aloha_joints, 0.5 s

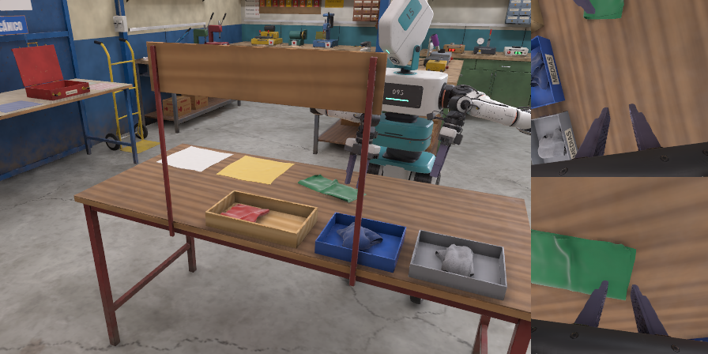R joints 85 9 -87 77 72 -92 -98, 538 -23 863, 19 -9 -98, 25 97 -4, 43. L joints 75 64 -64 120 80 -87 -37, 467 257 941, 32 -12 -94, -95 -2 -32, 37. Torso joints 316. Base. Camera 1982 501 1523, -77 -50 -39, -54 84 0
[1.317, 1.119, -1.120, 2.093, 1.391, -1.526, -0.639, 0.29, 1.480, 0.160, -1.520, 1.349, 1.265, -1.598, -1.712, 0.34, 0.316, 0.000, 0.000, 0.000]

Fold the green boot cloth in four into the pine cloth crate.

[1.316, 1.120, -1.120, 2.093, 1.391, -1.526, -0.640, 0.29, 1.424, 0.138, -1.553, 1.311, 1.221, -1.552, -1.714, 0.37, 0.316, 0.000, 0.000, 0.000]
